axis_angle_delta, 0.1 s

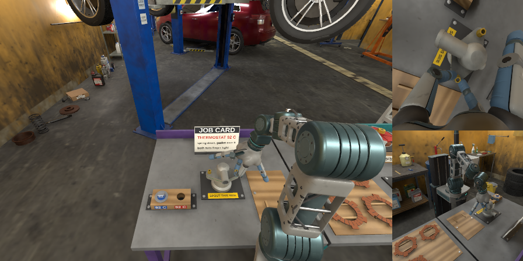R 507 -37 964, 8 25 -97, 95 -32 0, 11, tips 0 -15 157, 124 0 138, 0 15 158, -124 0 138. Base. Camera 26 159 1557, 79 -3 -61, -4 -100 0

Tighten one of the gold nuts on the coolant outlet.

position: -0.1 0.0 0.0; rotation: 0.15 0.52 0.84 0.1; gripper: 0.0; thumb: 0.0 0.6 -0.3; index: -0.1 0.0 0.0; middle: 0.0 -1.1 -0.6; ring: 0.0 0.0 0.0
base: 0.0 0.0 0.0
